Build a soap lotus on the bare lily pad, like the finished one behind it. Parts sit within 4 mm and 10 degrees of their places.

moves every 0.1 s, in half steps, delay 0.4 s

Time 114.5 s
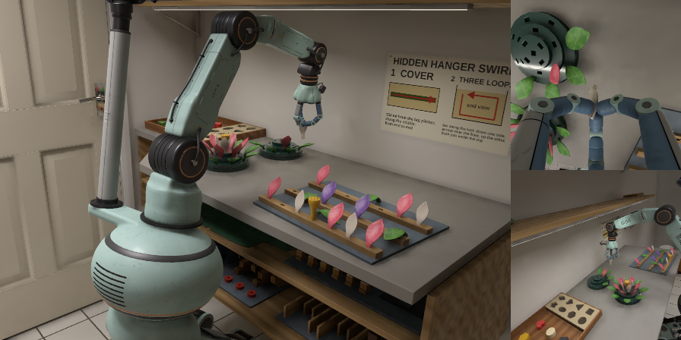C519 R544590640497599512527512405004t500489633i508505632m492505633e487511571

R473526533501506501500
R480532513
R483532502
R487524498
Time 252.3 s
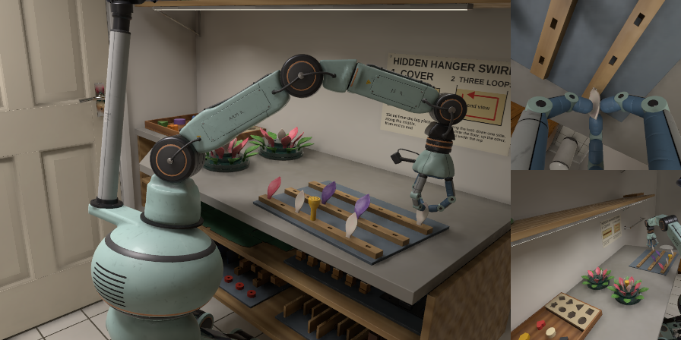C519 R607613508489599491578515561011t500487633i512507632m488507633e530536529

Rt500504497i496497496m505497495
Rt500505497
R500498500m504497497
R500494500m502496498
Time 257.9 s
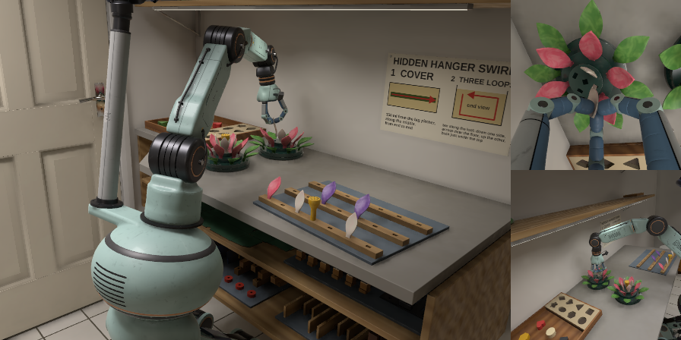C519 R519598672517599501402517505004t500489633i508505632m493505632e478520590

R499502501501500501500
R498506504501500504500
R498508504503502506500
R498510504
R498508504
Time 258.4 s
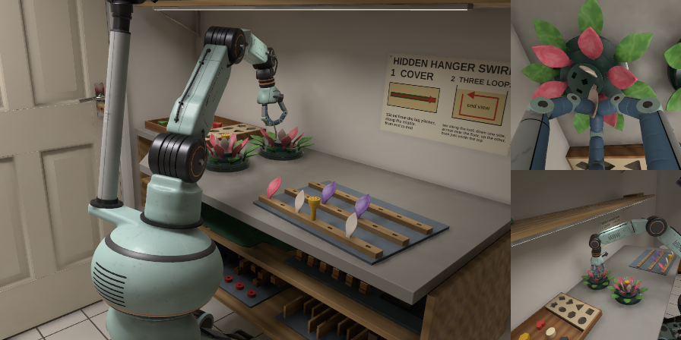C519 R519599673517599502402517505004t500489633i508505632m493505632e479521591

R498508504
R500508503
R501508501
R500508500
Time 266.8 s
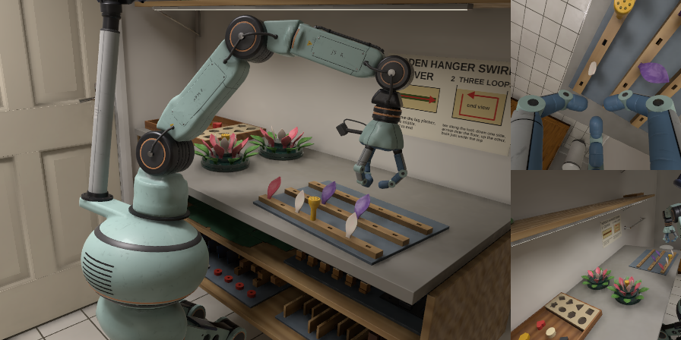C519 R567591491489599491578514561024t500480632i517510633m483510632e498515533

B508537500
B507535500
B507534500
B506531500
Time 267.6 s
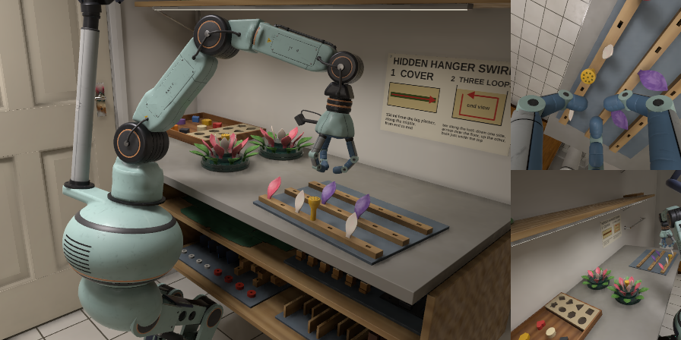C519 R545591515489599491578514561024t500480632i517510633m483510632e476515557

B503513500
B502509500
hold
hold
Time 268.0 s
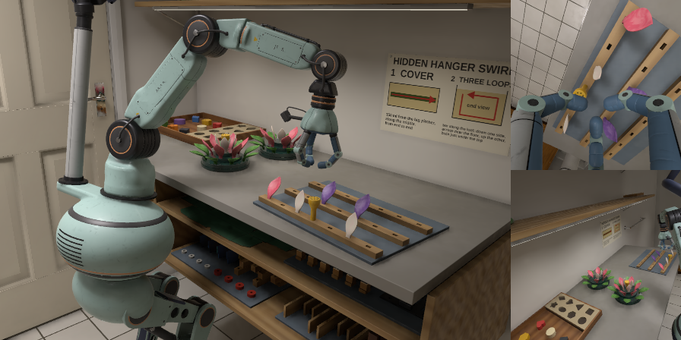C519 R538591524489599491578514561024t500480632i517510633m483510632e469515566

hold
hold
hold
hold
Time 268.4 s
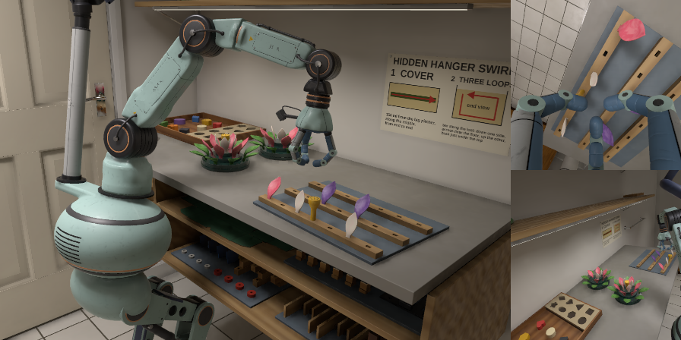C519 R536591526489599491578514561024t500480632i517510633m483510632e466515569

hold
R500514500
R500530503
R496542501
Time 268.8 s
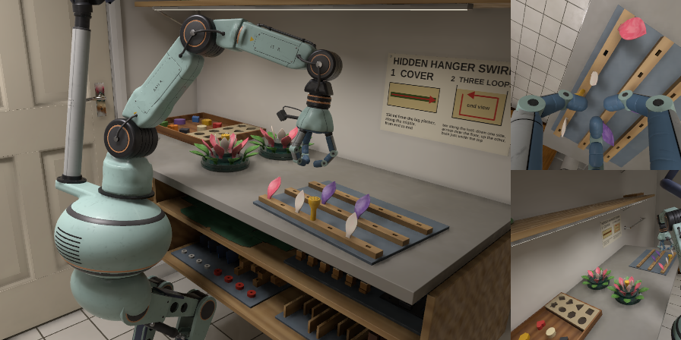C519 R536591526489599491578514561024t500480632i517510633m483510632e466515569

R494546497
R494536497
R496524498
R499512499499502499500
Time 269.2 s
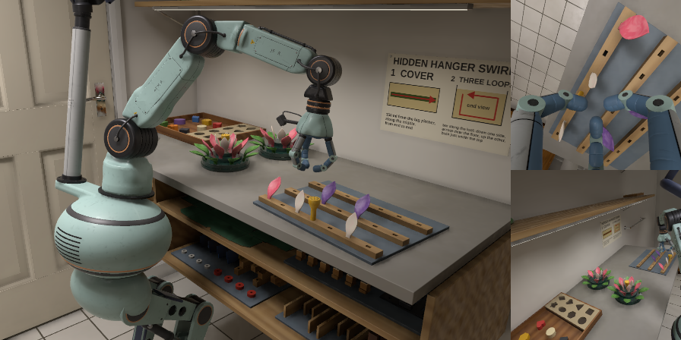C519 R536597526489599491578514561024t500480632i517510633m483510632e467515569

hold
R500500500500500500500
hold
R500502500
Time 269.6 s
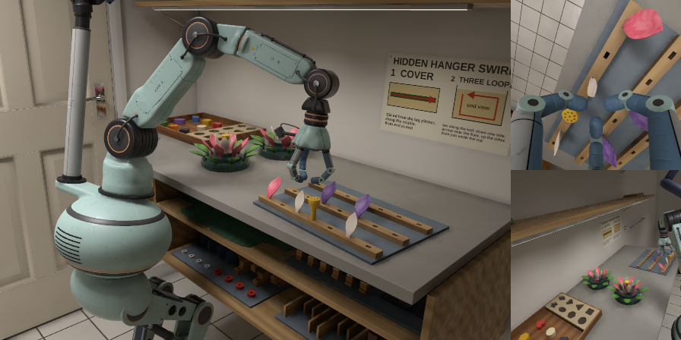C519 R535603525489599491578514561024t500480632i517510633m483510632e467516569

R496512498
R492524497501498499500
R492532494
R492534494500500500500
R495528494
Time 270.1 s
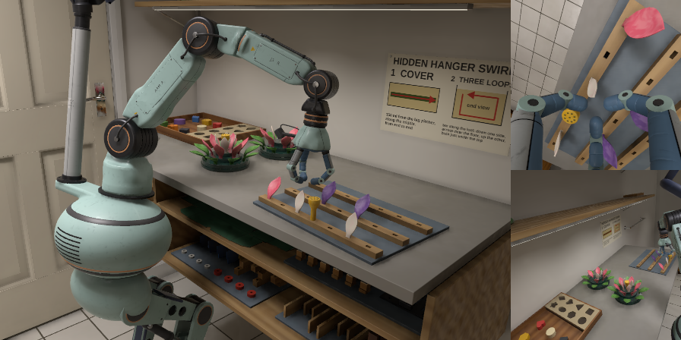C519 R535603525489599491578514561024t500480632i517510633m483510632e467516569

R496522496
R497514497
R499506499
hold
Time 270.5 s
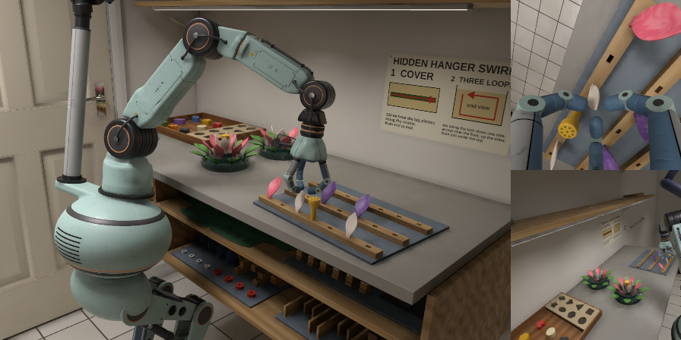C519 R533611524489599491578514561024t500480632i517510633m483510632e468517568

Rt500505500i496497500m504497500
hold
Rt500505500i495498500m504497500
Rt500504500i495498500m504498500
Rt500504500i495498500m504498500
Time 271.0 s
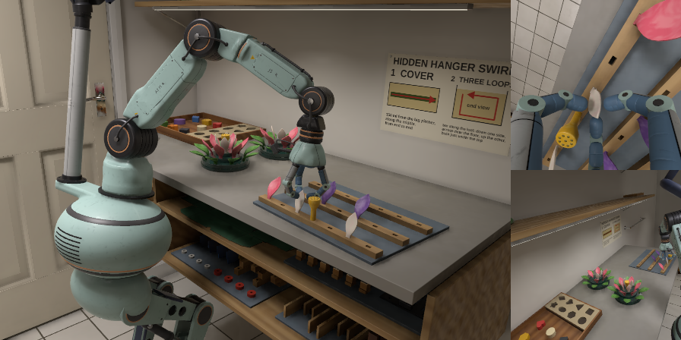C519 R532613524489599491578514561024t500480632i517510633m483510632e469517567

Rt500504500i495497500m504498500
R500502500t500504500i495497500m504497500
Rt500502500i498498499m504497500
Rt500501499i498498498m502499499
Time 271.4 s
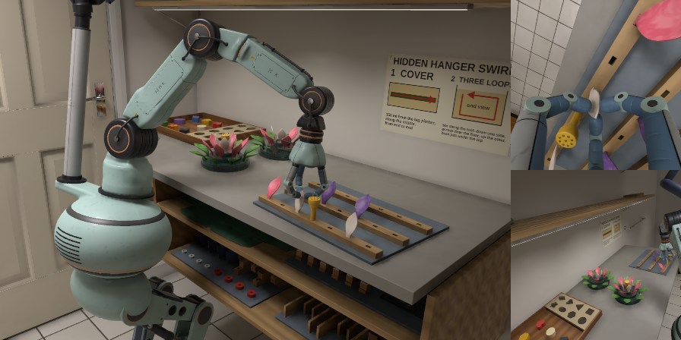C519 R532613524489599491578514561013t500486632i512507633m487507632e469517567

Rt500503497i496497495m504498496
Ri495496495m504497495
R500496500
R500492500i497496497m502497497
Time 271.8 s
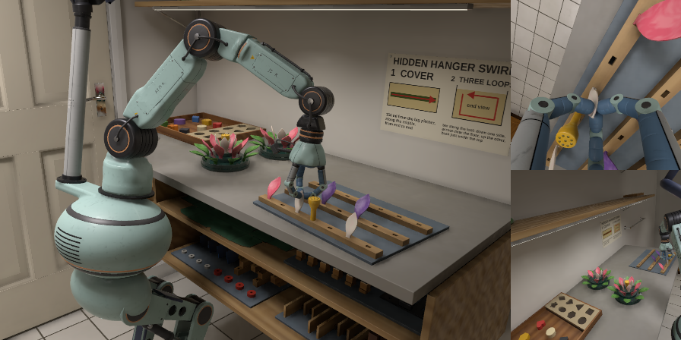C519 R532613524489599491578514561005t500489633i508505634m491505633e469517567

R500486500
R500482500
R500478500
R500478500
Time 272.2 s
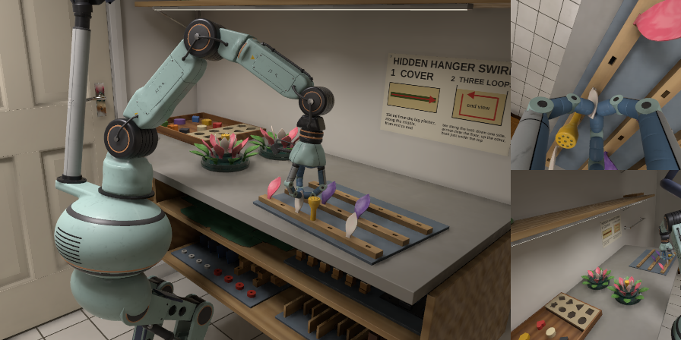C519 R532613524489599491578514561003t500489632i507505632m493505632e469517567

R500486500
hold
hold
hold
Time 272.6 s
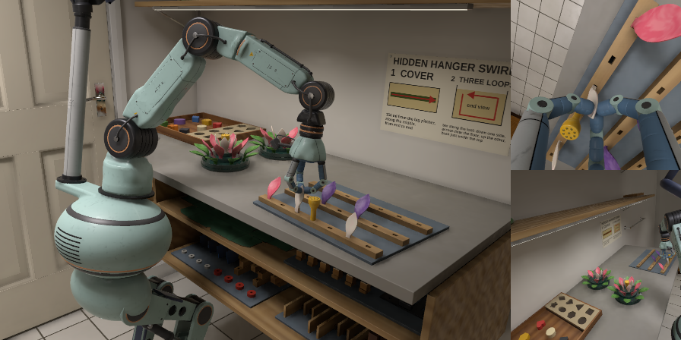C519 R532609524489599491578514561003t500489632i507505632m493505631e467516568

R500488500t500504498i497495497m502496498
R500474503
R499468514
R500468530500502500500
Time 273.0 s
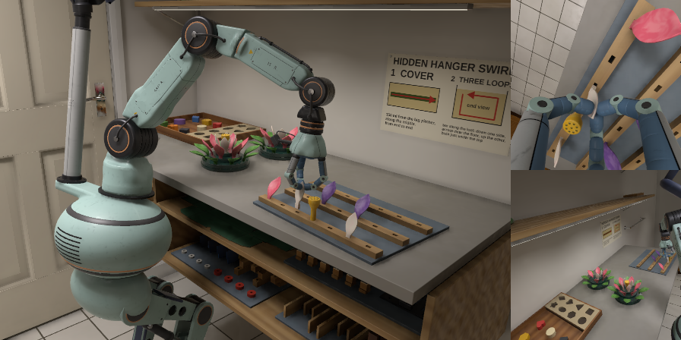C519 R532607524489599491578514561003t500489632i507505632m493505631e467515568

R501472554500504500500
R501474578500506500500
R500474600500510500500
R501476616500514500500
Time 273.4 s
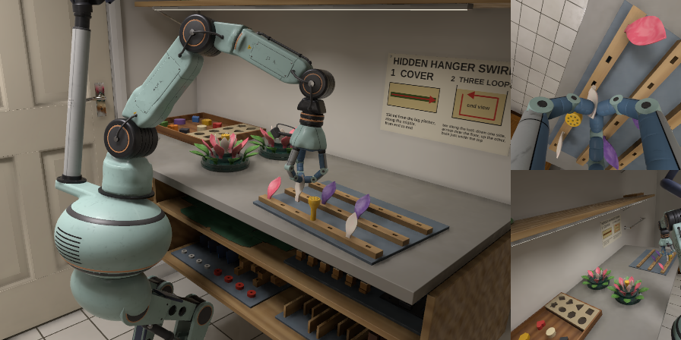C519 R532601527489599491578514561003t500489632i507505632m493505632e465514570

R502478623501516499500i498495497m501496498
R502480623503518500500
R499482620501518501500
R502482620501518501500
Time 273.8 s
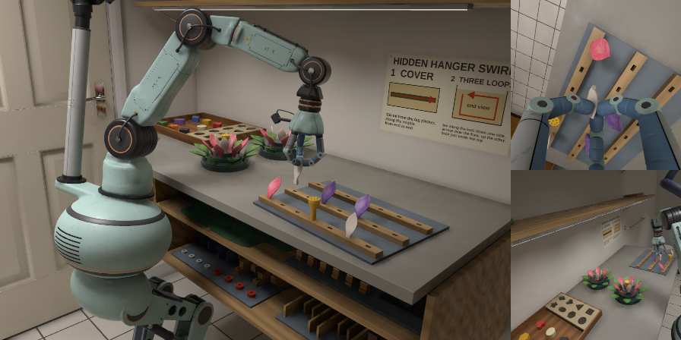C519 R533596544489599491582514556003t500489632i507505632m493505632e461511577

R502484623503518500500
R502486623501518499500
R502486623501518499500
R502486623501518501500
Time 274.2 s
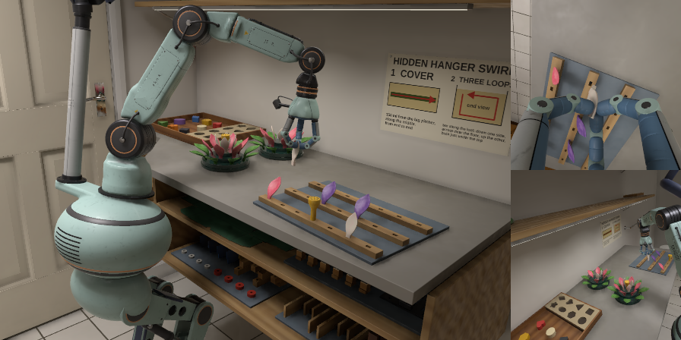C519 R533591571488599493588514545003t500489632i507505632m492505632e457508587

R502488623501518501500
R502490626503520500500
R502490623503520500500
R502490620500518500500
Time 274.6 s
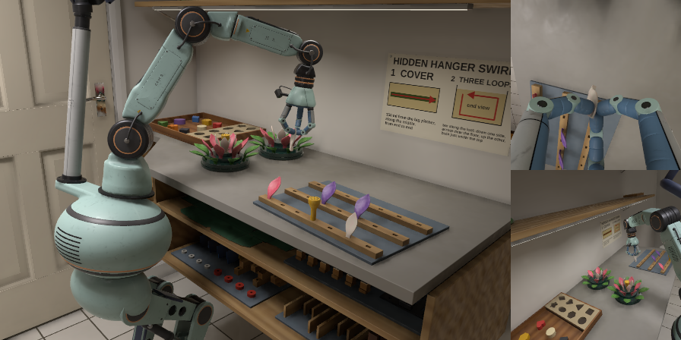C519 R534588602487599495594514531003t500489632i507505632m492505632e457509596

R502492620500518500500
R502494620503518500500
R501496622503518500500
R502498620501518501500
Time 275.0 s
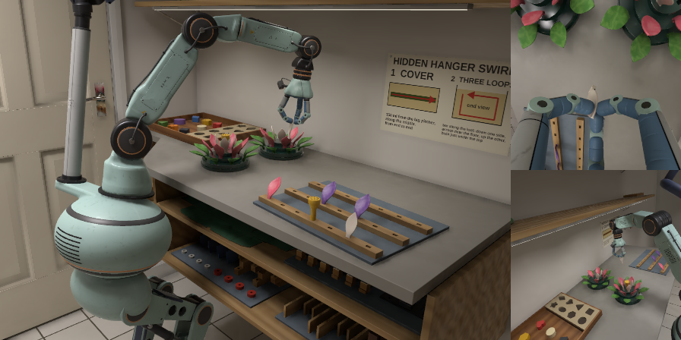C519 R534585626487599497597514518003t500489632i507505632m492505632e459513602

R504500613501514501500
R503506603500510500500
R502510582500508500500t500504497i499495498m500496499
R503512557
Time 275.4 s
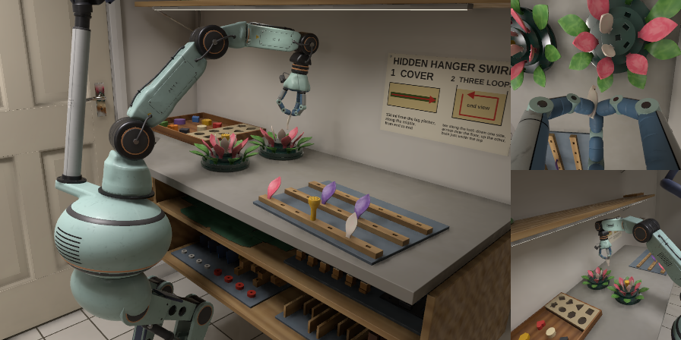C519 R535584656486599498599514503003t500489632i507505632m492505632e467524616

R504520537503502500500
R503528524
R502534509
R504540496
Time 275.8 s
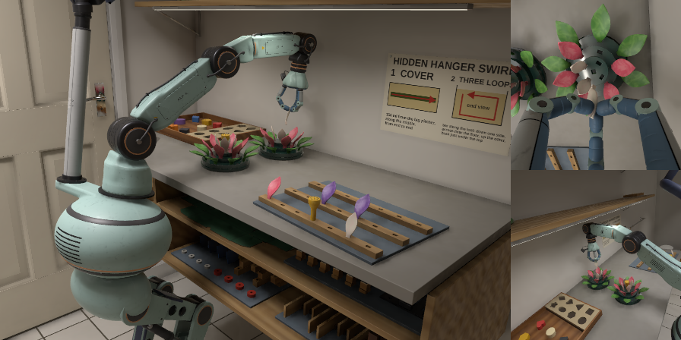C519 R535585673485599499599515497004t500489632i507505632m492505632e473536625

R505536487
R503532486
R502522490
R503512494
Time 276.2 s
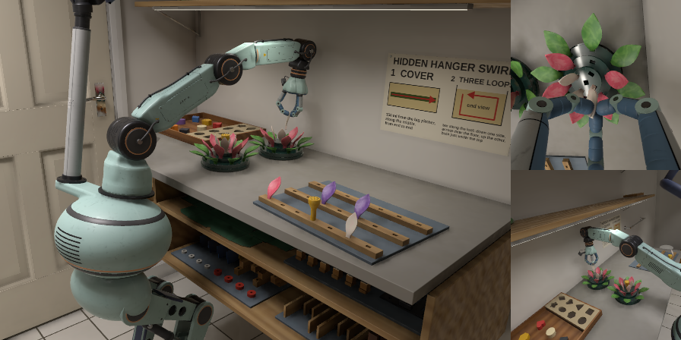C519 R536592677485599500599515497004t500488632i507505632m492505632e475542628

R501504499
R500502500
hold
hold
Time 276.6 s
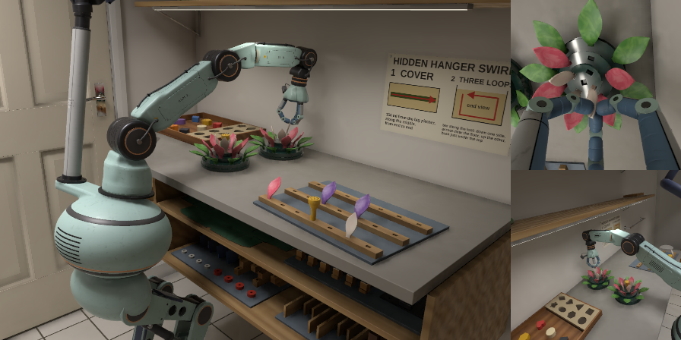C519 R536598675485599500599515497004t500488632i507505632m492505632e474539626

R501502499499504499500
R502506496494510497500
R503508494493512495500
R502508496
R502508496499502499500
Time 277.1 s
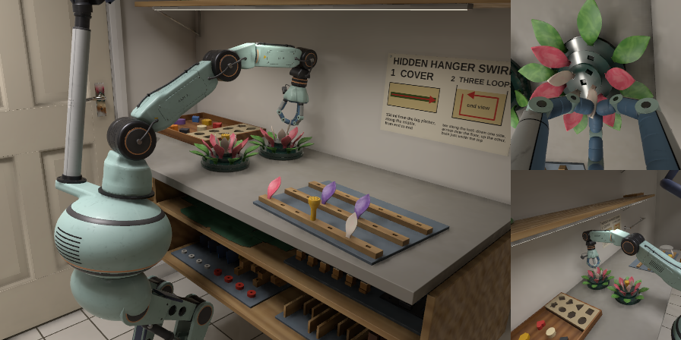C519 R536598675485599500599515497004t500488632i507505632m492505632e474539626

R502508496
R500508497
R500508497
R501506499
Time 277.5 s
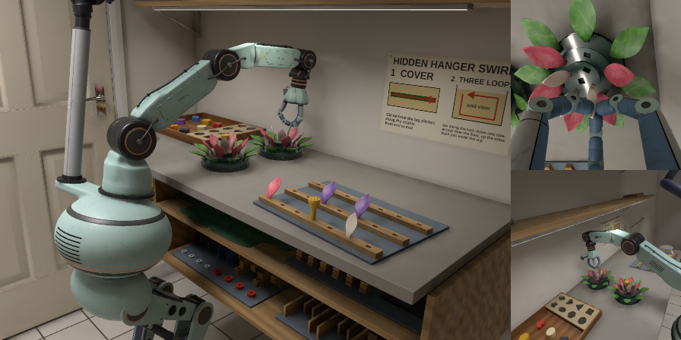C519 R537600674488599497599512490004t500488632i507505632m492505632e473538626

R500508500
R500510500
R500496500
hold
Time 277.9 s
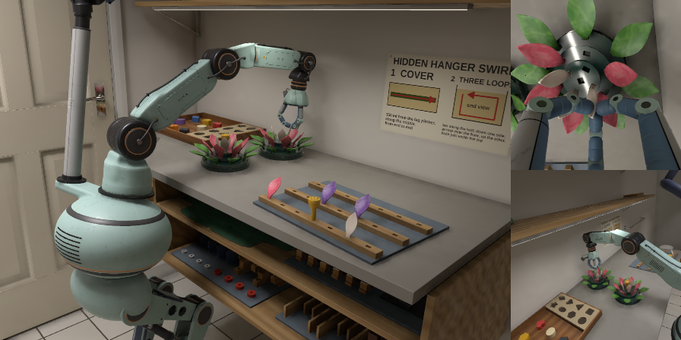C519 R537602673488599497599512490004t500488632i507505632m492505632e473538626

hold
hold
hold
hold
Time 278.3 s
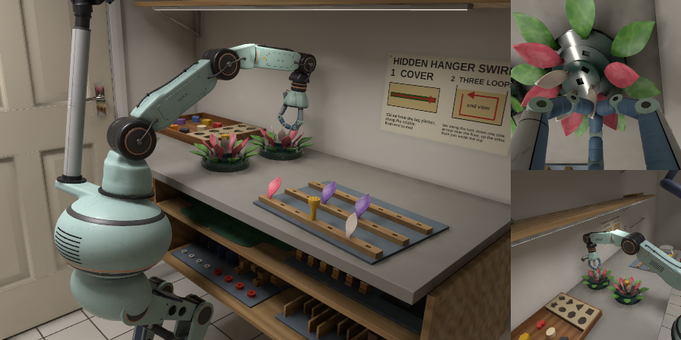C519 R537602673488599497599512490004t500488632i507504632m492505632e473538626

R500502500
R499502501
R498504504
R500504503
R500506500
R501506499
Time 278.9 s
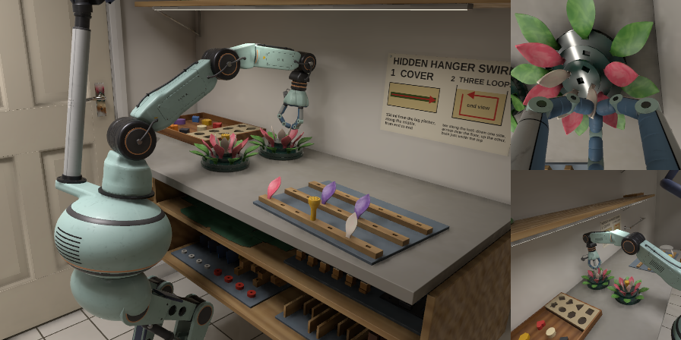C519 R537602673488599497599512490004t500488632i507504632m492505632e473538626

R500508500
R500508500
R500508500
R500510500
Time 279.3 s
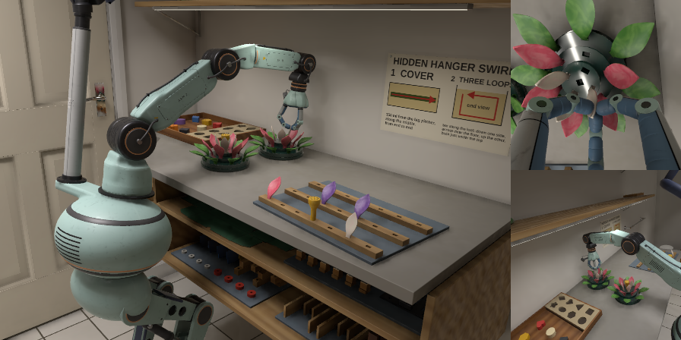C519 R537603673488599497599512490004t500488632i507504632m492505632e473538626

R500508500
R500500500
hold
hold
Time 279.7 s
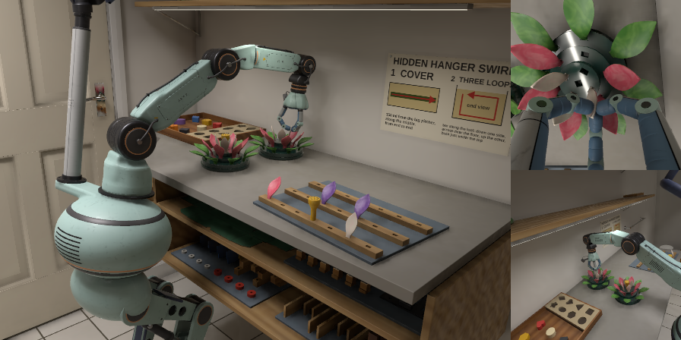C519 R537605673488599497599512490004t500488632i507504632m492505632e473538626

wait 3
Ri499496498
Rt500502498i499498499m500499499
R499500499t500499500i501500500m499500500
Rt500497500i502501500m498501500
Rt500498500
hold
Rt500501500i503502500m498501500
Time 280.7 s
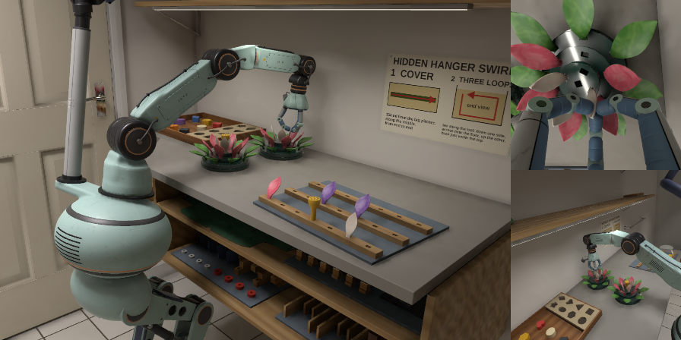C519 R537605673488599497599512490004t500488632i507504632m492505632e473538626

hold
Rt500500501
R499498501m499501501
R500494500
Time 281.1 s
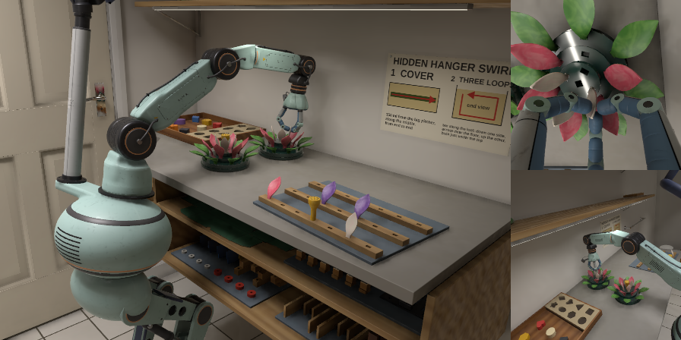C519 R537605673488599497599512490008t500486632i509505632m490506632e473538626

R500486500
R501478499
R503474500
R503474500
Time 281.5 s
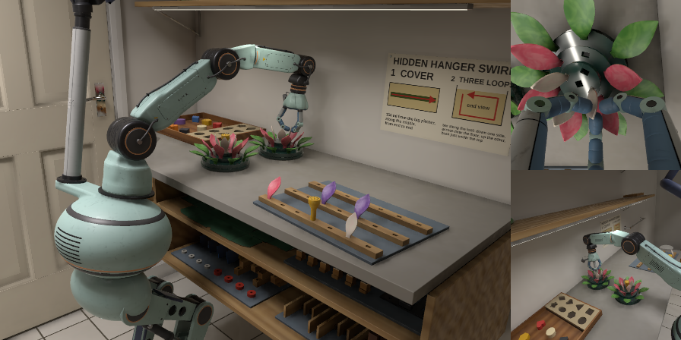C519 R537604673488599497599512490011t500486632i511507632m488507632e473538626

R503476492
R501476480t500498500i503501501m498501500
R499480460499498501500t500494500i506503501m494503500
R497488438496494501500
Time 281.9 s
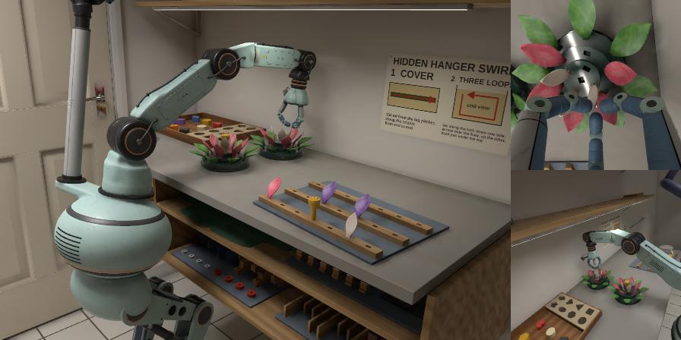C519 R537599673488599497599512490011t500486633i511507632m488507633e473538626

R494496411493486501500
R490500389491480502500
R488502378488474505500
R488502375484468506500
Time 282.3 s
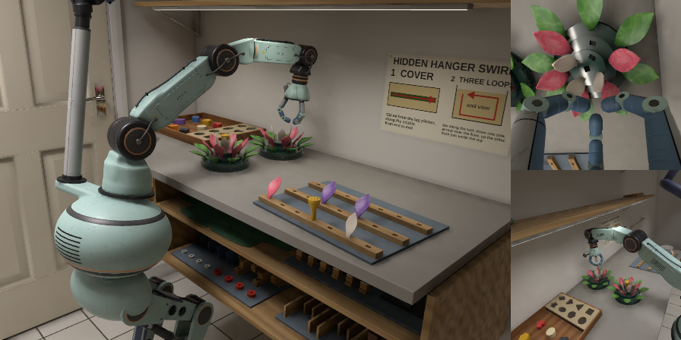C519 R537595665487599496599512492021t500481633i516509633m484509633e471532622

R490504376483466508500
R488504375483466508500
R490504374484466509500
R490504374484468512500
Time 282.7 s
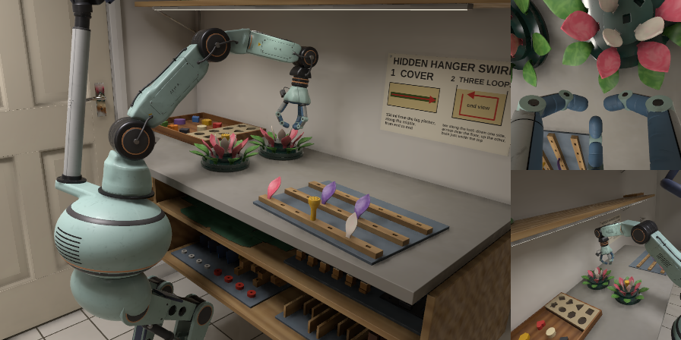C519 R535596642487598487599514506024t500480633i517510633m483510633e466523614

R490506374484468512500
R490506374482466513500
R490504374482466513500
R491506375484470515500
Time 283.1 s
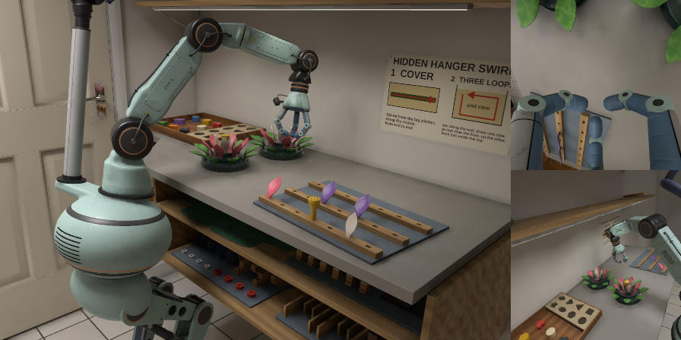C519 R532597611485595471592524532024t500480633i517510633m482510633e461515605

R490506374484472515500
R490506374487474515500
R489508388491482511500
R487512406494490505500
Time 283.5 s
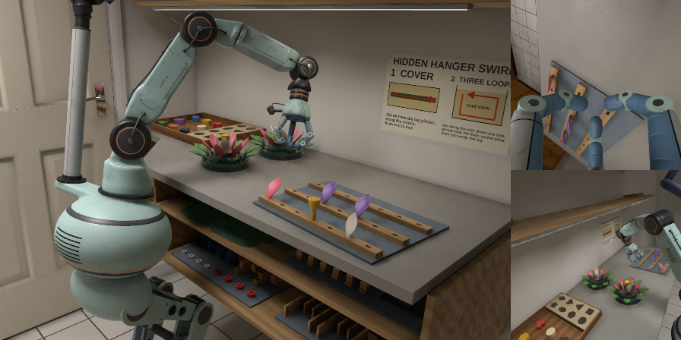C519 R529598586485590459580536548024t500480633i517510633m482510633e458512600

R487518436494496503500
R486522458496498501500
R488520478
R491514490
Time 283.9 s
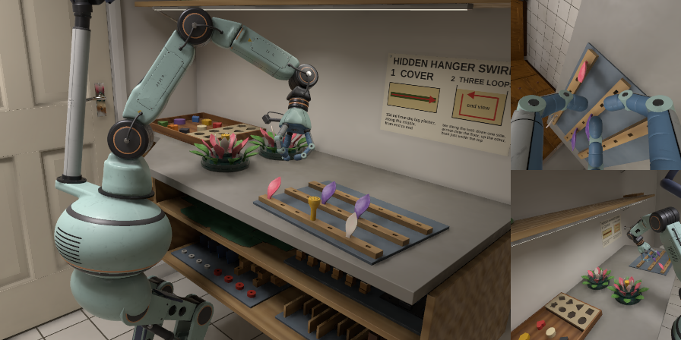C519 R526599561484585450568546556024t500480633i517510633m482510633e458510594

R494508497
hold
hold
R493516495501500499500
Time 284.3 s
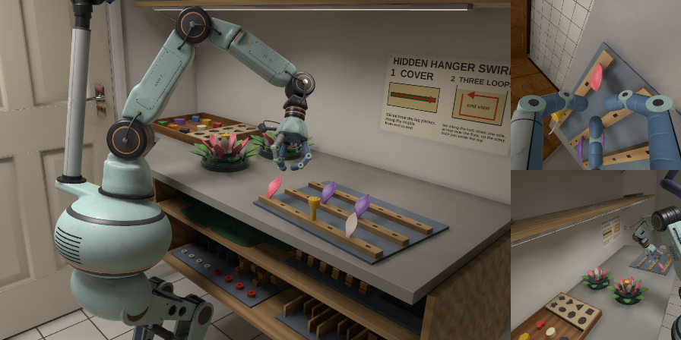C519 R523603552484584448567548557024t500480633i517510633m482510633e457509592

R485530489
R482532487501500499500
R482528487
R486524488
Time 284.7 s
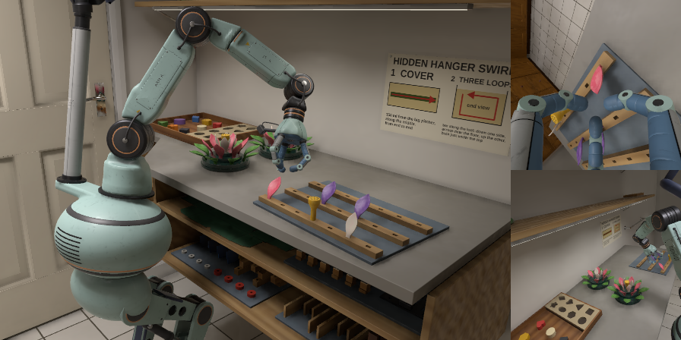C519 R523604552484584448567548557024t500480633i517510633m482510633e457509591

R490518493
R493512495
R497506497
R499502499
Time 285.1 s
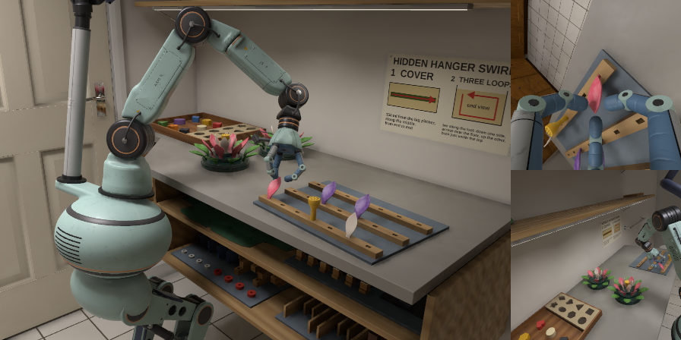C519 R519611549485585449567547557024t500480633i517510633m482510633e457509591

hold
Rt500505500i495497499m505498500
hold
Rt500505500i495497500m505497500
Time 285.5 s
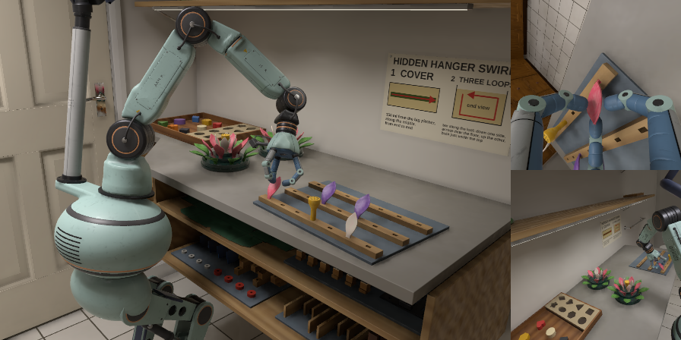C519 R518613548485585449568547557024t500480633i517510633m482510633e458509590

Rt500504500i496498500m505497500
Rt500504500i496498500m505497500
Rt500504500i495497500m505497500
Rt500504500i496497500m505497500
Rt500500499i499499499m501499499
